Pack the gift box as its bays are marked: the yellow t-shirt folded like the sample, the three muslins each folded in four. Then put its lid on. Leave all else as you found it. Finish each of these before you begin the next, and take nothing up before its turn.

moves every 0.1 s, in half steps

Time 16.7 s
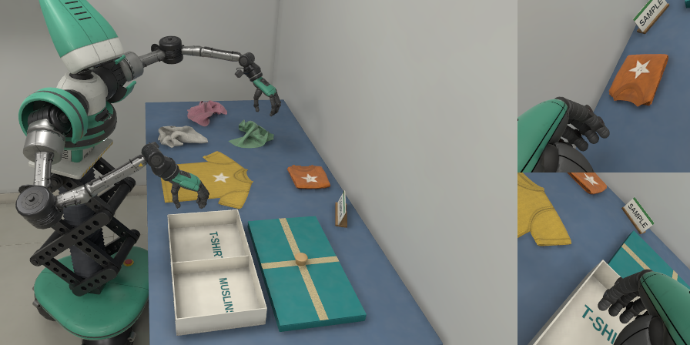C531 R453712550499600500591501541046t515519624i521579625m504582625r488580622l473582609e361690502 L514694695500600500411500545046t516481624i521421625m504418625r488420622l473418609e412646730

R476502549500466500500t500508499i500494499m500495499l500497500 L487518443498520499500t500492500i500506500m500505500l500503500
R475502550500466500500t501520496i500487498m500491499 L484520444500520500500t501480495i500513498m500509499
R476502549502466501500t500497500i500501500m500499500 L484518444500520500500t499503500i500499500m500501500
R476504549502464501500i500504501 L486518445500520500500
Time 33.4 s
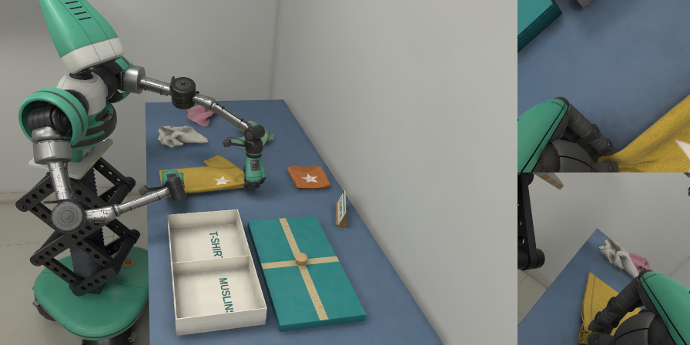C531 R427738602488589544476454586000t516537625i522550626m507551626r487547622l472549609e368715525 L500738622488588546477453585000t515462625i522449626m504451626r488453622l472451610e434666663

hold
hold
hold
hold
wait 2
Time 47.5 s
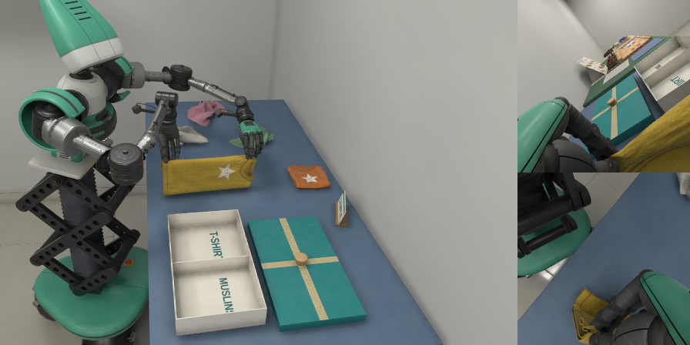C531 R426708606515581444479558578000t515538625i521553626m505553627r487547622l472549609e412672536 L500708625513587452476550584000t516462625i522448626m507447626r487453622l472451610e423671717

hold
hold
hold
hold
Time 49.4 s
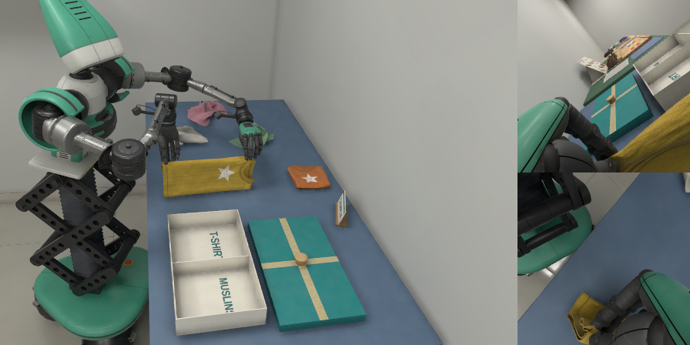C531 R425711609516579441479561577000t515538625i521553626m505553627r487547622l472549609e414669538 L499711628514586452477550583000t516462625i522448626m507447626r487453622l472451610e421673719

R494522520 L494522520
R494522520497500501500 L494520520
R494522520 L494522520
R493522521 L494522520
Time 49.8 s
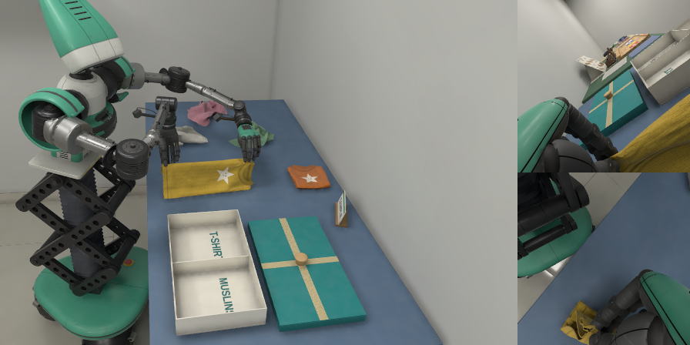C531 R424716613516579441479561576000t515538625i521553626m505553627r487547622l472549609e415671542 L498715632514587452477550583000t516462625i522448626m507447626r487453622l472451610e419675721

R493522521 L493522521
R492522519 L494522520
R492522519 L494522520
R494522520 L494522520
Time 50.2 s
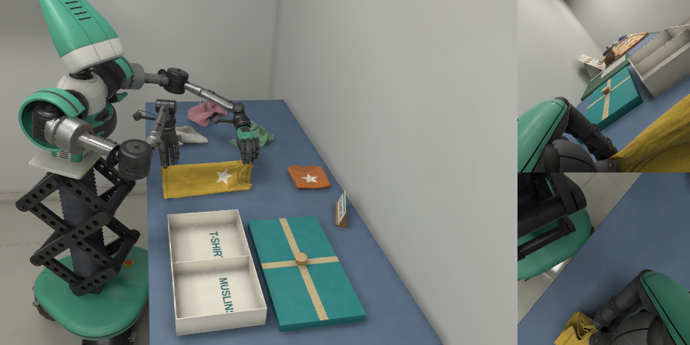C531 R422721617516579441479561576000t515538625i521553626m505553627r487547622l472549609e416673546 L497720636514586452477550583000t516462625i522448626m507447626r487453622l472451610e417677722

R494522520498500499500 L494522520
R494522520 L494522520
R494522520 L494522520
R493522517 L495522518
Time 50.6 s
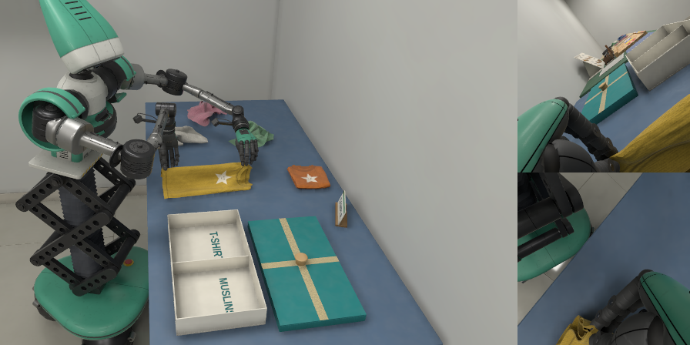C531 R421725621516578440479562575000t515538625i521553626m505553627r487547622l472549609e417675550 L496725640514587452477550583000t516462625i522448626m507447626r487453622l472451610e415679724

R493520517 L495522518
R495520518 L495522518
R494522520 L494520520
R494522520 L494520520
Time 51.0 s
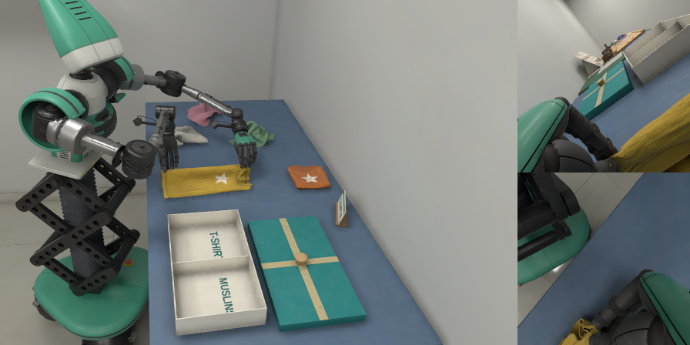C531 R420730625516578440479562575000t515538625i521553626m505553627r487547622l472549609e417677553 L495729644514587452477550583000t516462625i522447626m507447626r487453622l472451610e413681725

R493520521504500500500 L493520521e488518505
R494520524506500501500 L491522525e486522504
R493520526508500502500 L490522527e486518506
R493518526508500502500 L490518527
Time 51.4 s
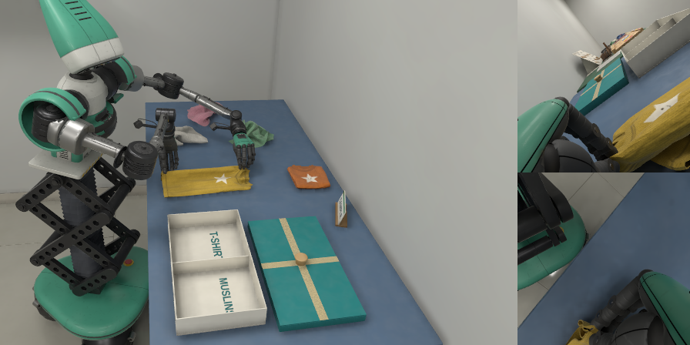C531 R419734630515580443479559578000t515538625i521553626m505553627r487547622l472549609e417680556 L493734649514587452477550583000t516462625i522448626m507447626r487453622l472451610e411685726

R492516523510498503500 L492516523502500501500
R493510517510500503500e491522500 L494512520504500502500
R494508515512500502500 L495508518505500503500
R494508515512500502500 L495506518
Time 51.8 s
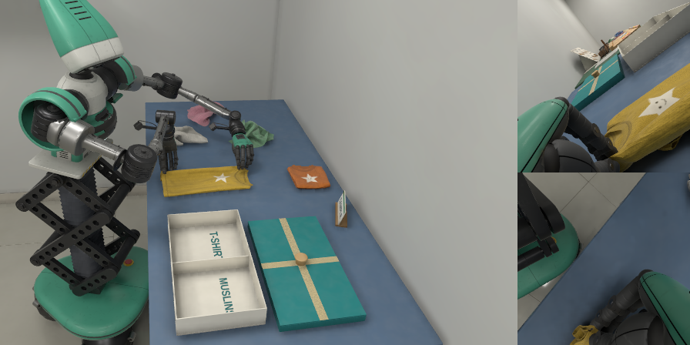C531 R418737634514585448477553582000t515538625i521553626m505553627r487547622l472549609e415684557 L492737653513588454477548584000t516462625i522448626m507447626r487453622l472451610e409685727

L498504512504500502500
L500502504
hold
R498500499
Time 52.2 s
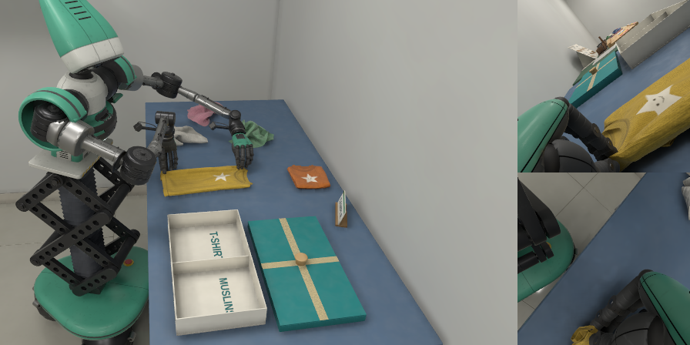C531 R417738636513586451477550583000t515538625i521553626m505553627r487547622l472549609e415685556 L492737655512588455476547585000t516462625i522448626m507447626r487453622l472451610e409684727

hold
hold
R499500502t506544475 L499500502t505457476i496527487
R498500504t504532484i499483492m499492494r500505500l499505501 L498500504t503469485i498517492m497507495r500495501l499495500
R497500505t502507495i500503499m499506498r500513500l499513501 L499500506t500493496i499499498m497494498r499485501l498487501
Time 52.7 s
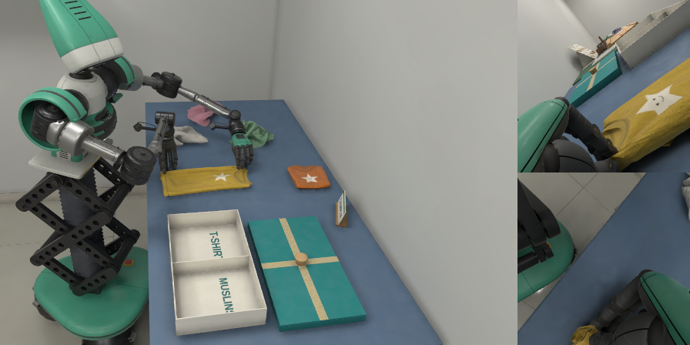C531 R417738636513586451477550583000t515538625i522553626m505553627r487548622l472550609e415685557 L492737655512588455476547585000t516462625i521448626m507447626r487452622l472450610e409684728

R497498505t500489499i499513499m499514499r500521500l500520500 L500498504t499511499i500485500m498484500r499481501l499480501
R498498504t500485500i499517500m500514499r500518501 L498498504t500514499i501483499m499485500r501487500l500486500
R501496503t500482501i499515499m500512500r500511500l501508499 L498496504t499517500i501483498m499488500r501491499l501493499
R501496503t500492501i500506500m500505500l501505499 Lt500508501i500493500m500496500r501495499l502495499
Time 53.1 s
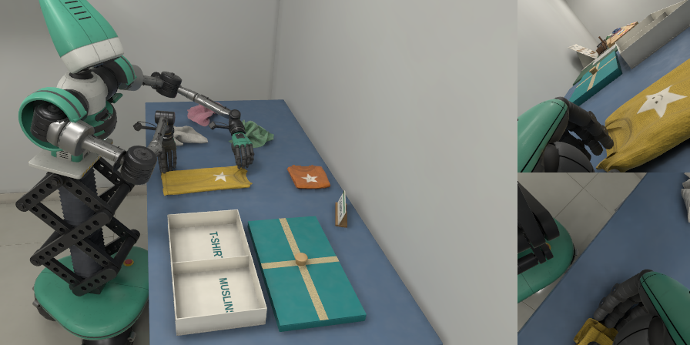C531 R417738637513586451477550583028t515526624i521569626m504569625r487569623l472569609e415685558 L491737656512588455476547585027t515474624i521432625m504432625r487434622l471432610e408684728

Rt500498500m500501500r500501499l501503500 L499496502t500501500i500499500
R499496502t500501500i500498500m500499500 L499496502m500501500
Rm500499500 L500494500
R500496500t500501500
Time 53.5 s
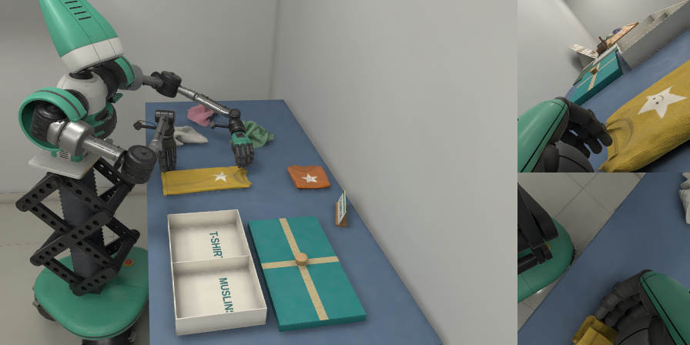C531 R417737637513586451477550583031t515524624i521569626m504570625r487570622l473572609e415685558 L491737656512588455476547585030t515476624i521431625m504431625r488430622l473429609e408684728

hold
hold
hold
R499484502506500501500t500494500i500505500m500505500r500505500l500505500 L498484504504500500500t500507500i500494500m500493500r500493500l500493500
R497468505513500505500t500489500i500511500m500511500r500511500l500510500 L496468507509500500500t500511500i500489500m500489500r500489500l500490500
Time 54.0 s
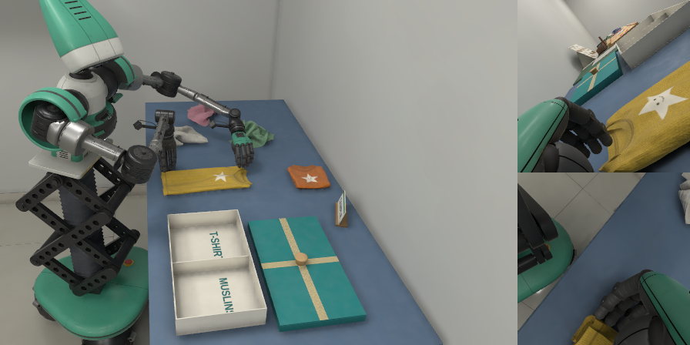C531 R417736637513587452477549584031t515524625i521570625m504570625r487571622l473573609e415685557 L491736656512589456476546586031t515476624i521430625m504430625r488429622l473427610e408683729

R496460507518500505500t500489500 L498458508512500502500l500490500
R494462506518500505500l500506500 L496462507513502505500
R497462505516500504500 L498460508513500505500
R501462503515502506500 L496462507513498505500
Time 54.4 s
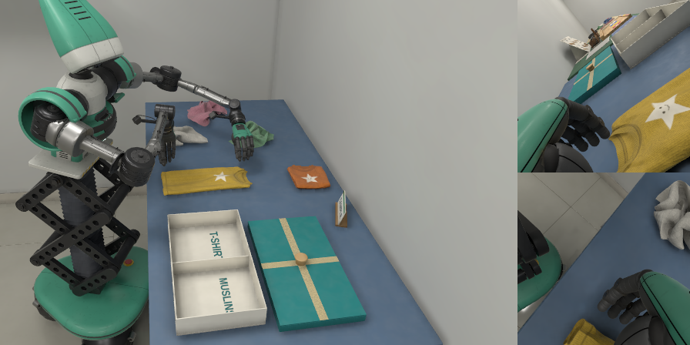C531 R416728639510592463475538589052t515513625i521580625m504580625r487580622l472582610e414684553 L491728658510593464476538589051t515486624i521420625m504420625r488420622l473417610e408678731

R514466487516512504500 L486466504512488507500
R528472465514524503500 L476472499511478508500
R537476452514532503500 L469474495510472510500
R538476450514532503500 L467474494510472510500
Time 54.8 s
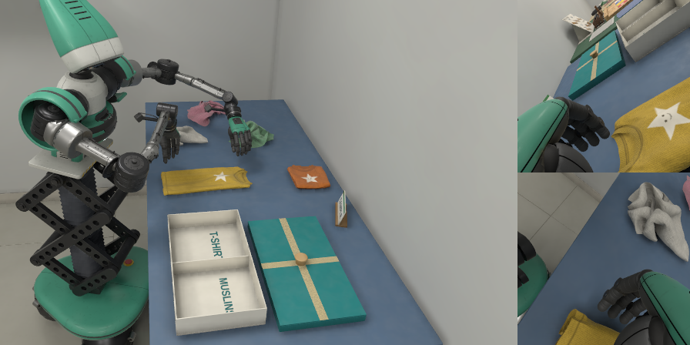C531 R421722634504596472487528595052t515513625i521580625m504580625r487580622l472582610e411685544 L487722659509596473462528588051t515486624i521420625m504420625r488420622l473417610e405672736

R539476453514532503500 L468476497510470510500
R539476453514532503500 L470478497510470510500
R539476453515532501500 L470476497512470511500
R537476452515532501500 L469476495512470511500
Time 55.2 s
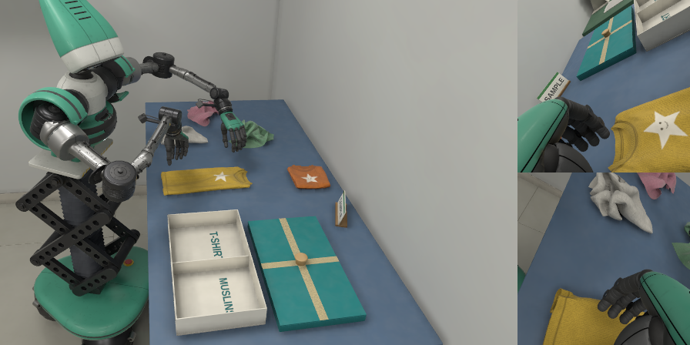C531 R427718626497598481506519598052t515513625i521580625m504580625r487580622l472582610e405685532 L481718659508598481445520581051t515486624i521420625m504420625r488420622l473417610e400666740

R537476452516532504500 L469476495512470511500
R540478455514532503500 L467478494510470512500e492480507
R552482471512534502500 L466482484506468510500
R563490488510534498500 L460488469501464507500
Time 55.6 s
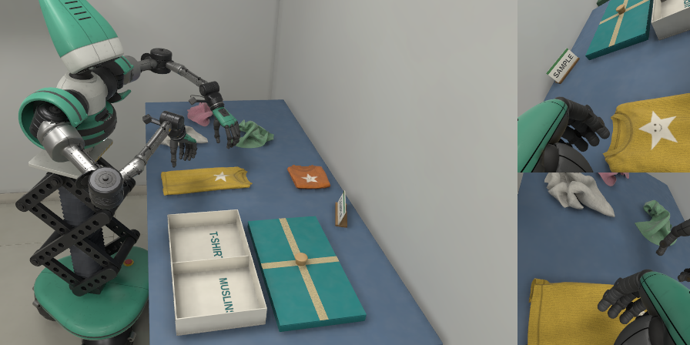C531 R437713617492600495531508595052t515513625i521580625m504580625r487580622l472582610e400685523 L474713657503599490426509567051t515486624i521420625m504420625r488420622l473417610e398662741

R569494498510534498500e505494503 L456494463499464506500
R570494501510534498500 L454494462497464505500
R571492499510534498500 L455492460499464506500
R571492499508534498500 L455492460499464506500
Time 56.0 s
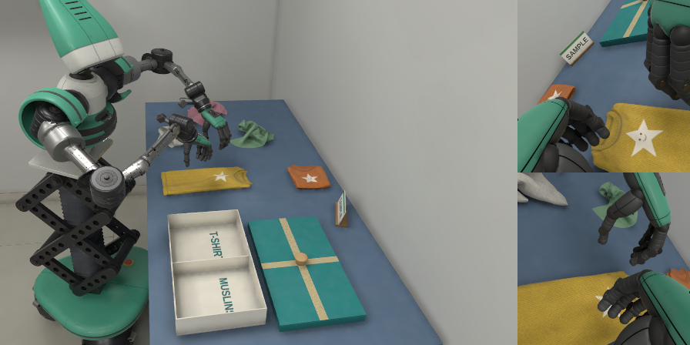C531 R451712617492600503553502585052t515513625i521580625m504580625r487580622l472582610e401685524 L464712650502599490412506546051t515486624i521420625m504420625r488420622l473417610e400663740

R570492501508534498500 L455494460499464506500
R565494501508534498500 L458494464498466504500
R542496502507522499500 L472496476499478502500
R516498500
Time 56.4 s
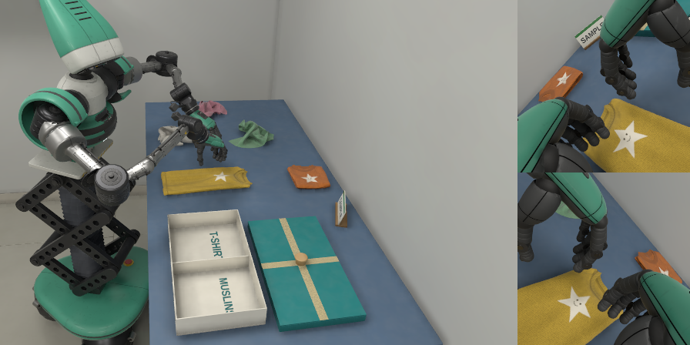C531 R463711617494599510570497572052t515513625i521580625m504580625r487580622l472582610e403685528 L457711643502599489404504526051t515486624i521420625m504420625r488420622l473417610e405664736

hold
R497498501499500497500 L500498500499500502500
R499500502 L500498500
R500500500
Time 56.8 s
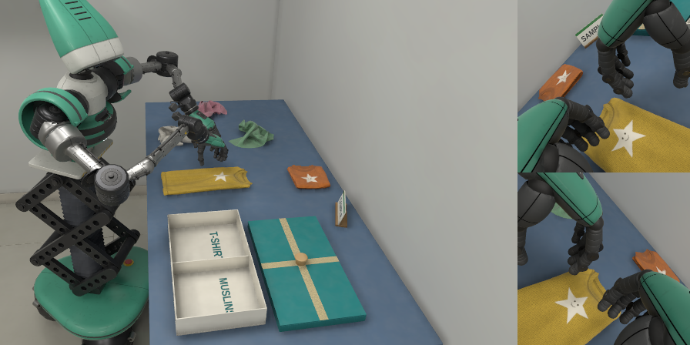C531 R464711618495599510570496571052t515513625i521580625m504580625r487580622l472582610e403685527 L456711643501599489403504525051t515486624i521420625m504420625r488420622l473417610e406664736

hold
R499514502 L502514501
R498540508 L504542505
R500564513 L505564507
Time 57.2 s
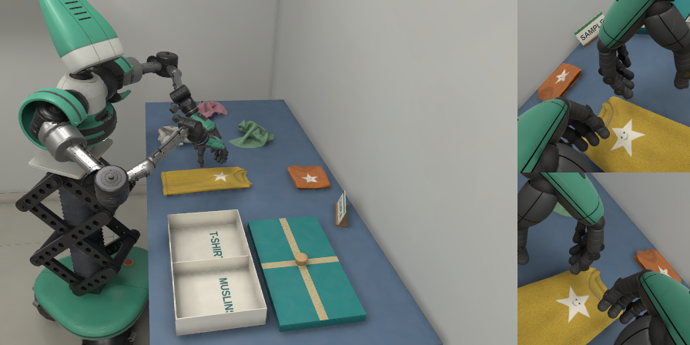C531 R464714618495599510570496571052t515513625i521580625m504580625r487580622l472582610e402686528 L457714643501599489403504525051t515486624i521420625m504420625r488420622l473417610e405665736

R500570513 L504572509e496518500
R500570513500500500500 L505570507e498514499
R498570512 L505568507
R499560511 L502558505
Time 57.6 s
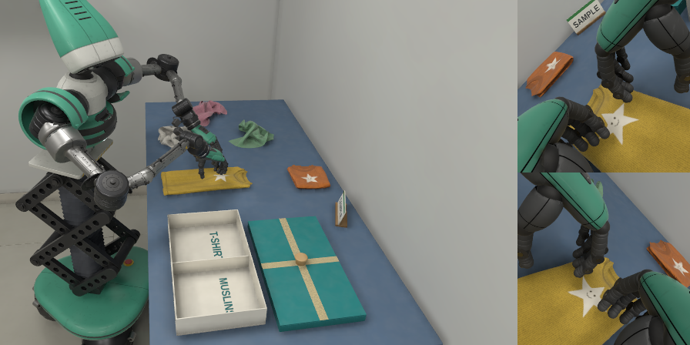C531 R463729621495599510570497571052t515513625i521580625m504580625r487580622l472582610e401692530 L458729645501599489403503526051t515486624i521420625m504420625r488420622l473417610e405669736

R500542504500500500500 L501542503
R499526502 L500526500
R500522500 L500520500
R500522500 L500520500
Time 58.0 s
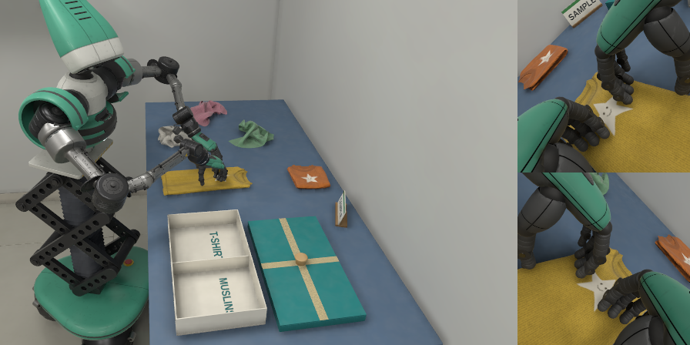C531 R463735622495599510570497571052t515513625i521580625m504580625r487580622l472582610e399695531 L458735645501599489403504525051t515486624i521420625m504420625r488420622l473417610e405671735

R500522500 L498520499
R500518500 L498516499
L500508500
hold
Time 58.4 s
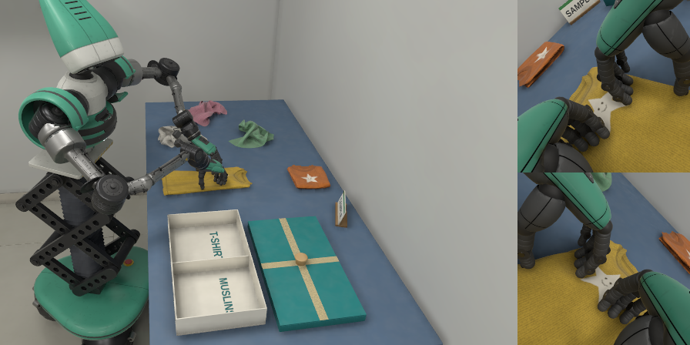C531 R464739622495599510570497571052t515513625i521580625m504580625r487580622l472582610e399696531 L458739645501599489403504525051t515486624i521420625m504420625r488420622l473417610e405672735

hold
hold
R498500499 L500500500
R498504499 L500504500
R500508500 L500506500
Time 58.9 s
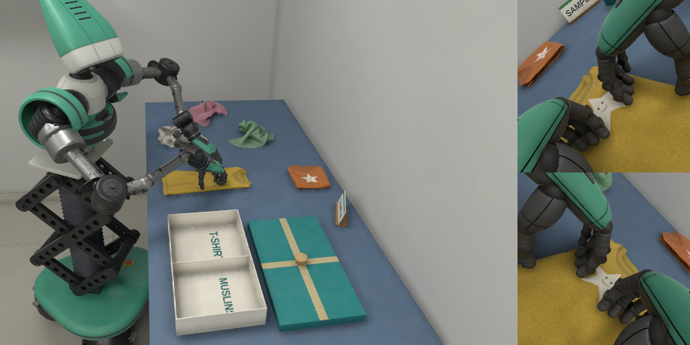C531 R463740621495599510570497571052t515513625i521580625m504580625r487580622l472582610e399696531 L458739645501599489403504525051t515486624i521420625m504420625r488420622l473417610e405673735

R500508500 L498508499
R499506502
hold
L500502500
hold
Lr500499500
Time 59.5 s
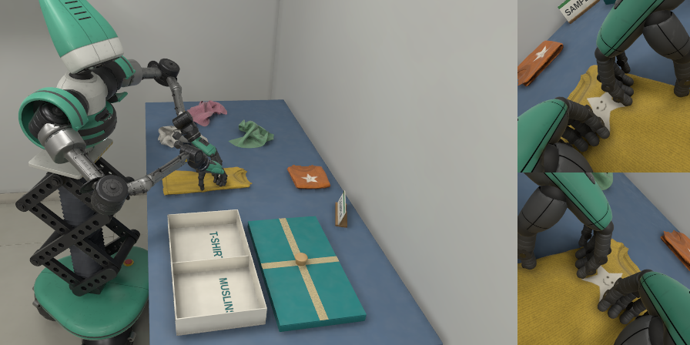C531 R463741622495599510570497571052t515513624i521580625m504580625r487580622l472582610e399697532 L458740645501599489403504525051t515486624i521420625m504420625r488419622l473417610e405673735

Lt500501501
Rt500506500i500495500m500495500r500495500l500496500 Lt500495500i500505500m500505500r500505500l500503500
R500504500 L500502500
Ri500495500m500495500r500495500 L500504500t500495500r500505500l500503500
R500506500t500505500i500495500m500495500r500495500l500497500 L500506500t500496500i500505500m500504500r500505500l500503500
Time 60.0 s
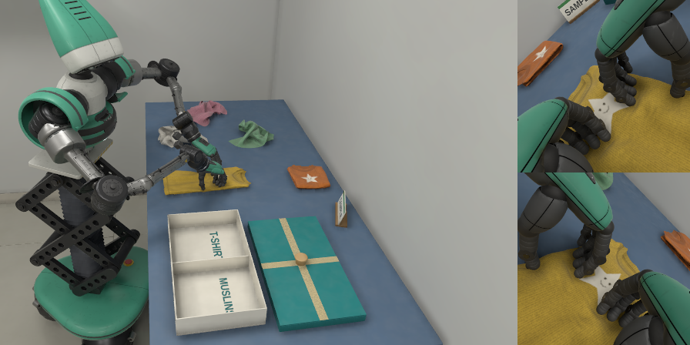C531 R463741622495599510570496571042t515518625i521575625m504575625r487575622l472579610e398697532 L458740645501599489403504525043t515482624i521424625m504424625r488424622l473420610e405673735

Ri500495500m500495500r500495500l500496500 Lm500504500r500505500l500503500
R500506500t500504500i500495500m500495500r500495500 L500506500t500496500i500504500m500504500r500505500l500503500
R500508500t500505500i500494500m500495500r500495500l500496500 Li500505500m500504500r500505500l500503500
Rt500505500i500494500m500495500r500495500l500496500 L500506500t500496500m500504500r500505500l500504500
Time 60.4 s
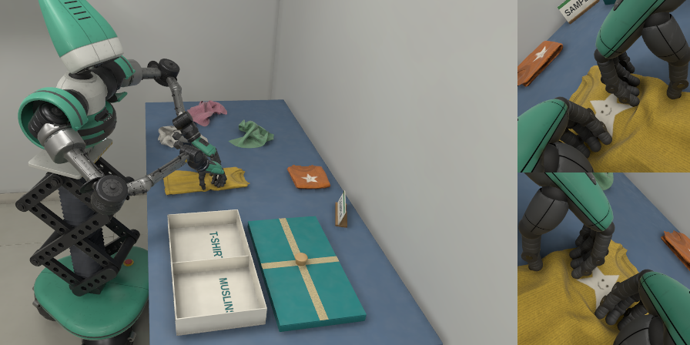C531 R463741622495599510570496571033t515521625i521569626m504570625r487569622l472574610e398697532 L458740645501599489403504526035t515479624i521429625m504429625r488430622l472424610e405673735

Rt500505500i500494500m500495500r500495500l500496500 Lt500496500i500505500m500504500r500505500
Rt500505500i500494500m500495500r500495500l500495500 Lt500496500i500505500m500504501r500505500l500504500
Rt499506500i500494500m500495500r500495500l500495500 L500508500t500496500i500505500m500504501r500505500l500504500
Rt499506500i500493500m500495500r500495500l500495500 Lt500496500i500505500m500504500r500505500l500504500
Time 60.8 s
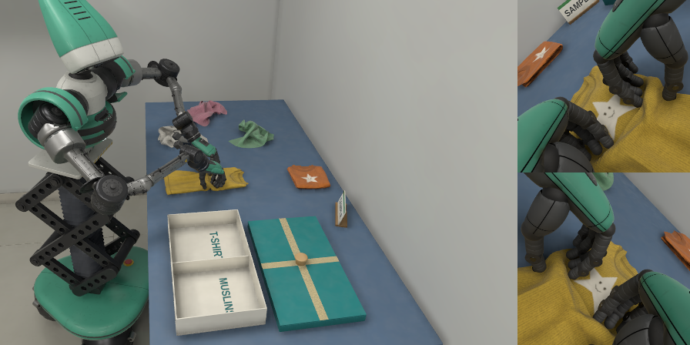C531 R463741622495599510570496571024t516526625i521563626m504566625r487564622l472569610e399697532 L458740644501599489403504526028t515476624i521433626m504432625r488435622l472429610e405673735

Rt499506500i500493500m500495500r500495500l500494500 Lt500496500i500505500m500505500r500505500l500505500
Rt500506500i500493500m500495500r500495500l500494500 L499506502t500495500i500506500m500505500r500505500l500505500
Rt500506500i500492499m500495500r500494500l501494500 Lt499495500i500506500r500506500l500506500
Rt500507500i500491499m499494500r500494500l501494500 L501508503t499495500i500507500m500505500r500506500l500506500
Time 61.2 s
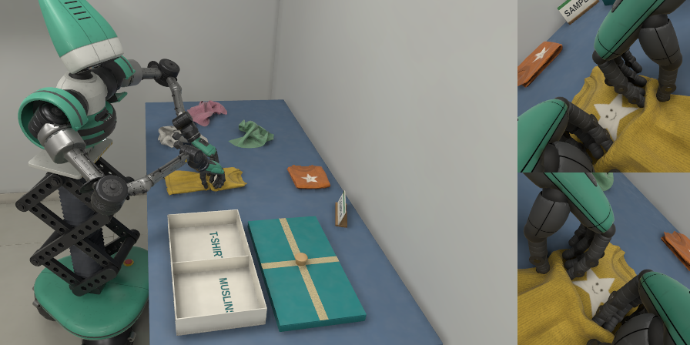C531 R463741622495599510570496571012t515531625i521557627m505561626r487558622l472562610e399697532 L458740644501599489403504526018t515471624i521439626m504437625r488441622l472435610e405673735

Rt500507499i500491498m499494499r500494500l500494500 Lt500495500i500507499m500505500r500506500l500506500
Rt499508499i500491498m500494500r500494499l500494500 Lt500495500i500508499r500506499l500506500
R500510496i499495498m500494499r500494499l500494500 Lt500494500i499508499m500505500r500506499l500506500
Rt499503499i499496499m500494500r500494499l500494500 Lt500494499r500506499l500506500
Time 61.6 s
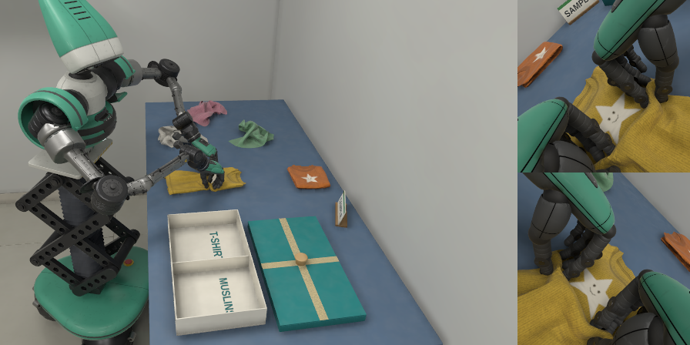C531 R463741622495599511570496571005t515534626i522551626m504556626r487551622l472553610e399697532 L459740644501599489403504526009t515468625i521445626m504443625r487447622l472443610e405673734

Rt501518494i498489496m500495498l500495499 Lt500493499i499508498m500505500r500506500l500506500
Rt503534486i498481492m501491496 Lt499496499i500508498m500505500l501506499
Rt506546475i497474487m501488493 L498508504t499497499i500503499m500505500l501505499
Lt500491498i499506498m500502499
